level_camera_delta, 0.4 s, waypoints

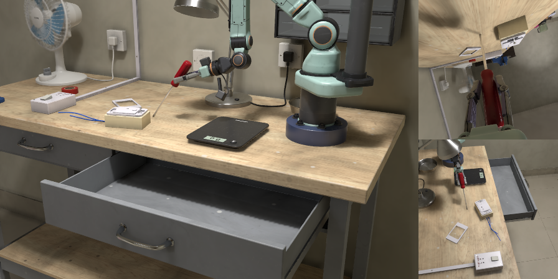R -86 329 1429, -88 33 33, -35 0 -94, 28. Camera 617, 0 35 94, 100 0 0

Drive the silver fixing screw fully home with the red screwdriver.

R504505499488500469472
